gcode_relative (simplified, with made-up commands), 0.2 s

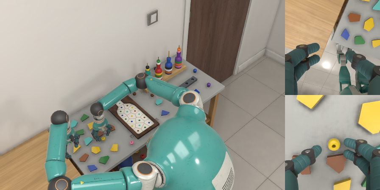R 515 -16 36, 0 0 -100, 48 88 0, 38, tips 0 -28 145, 12 27 146, -12 27 147. L 476 240 252, 0 0 -100, 0 -100 0, 45, tips 0 32 146, 12 -30 147, -12 -30 147. Base. Camera -272 726 1434, 39 -58 -71, -86 -51 -4

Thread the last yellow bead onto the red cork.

T1 G91 G1 X0.0 Y-1.5 Z-9.4 A0.2 B-0.2 C-0.3 S30.5
T1 M100 (thumb) 0.0 1.7 0.0
T1 M100 (index) 0.0 -1.5 0.0
T1 M100 (middle) 0.0 -2.0 0.0
T2 G91 G1 X0.0 Y0.0 Z0.0 A0.0 B0.0 C0.0 S45.9
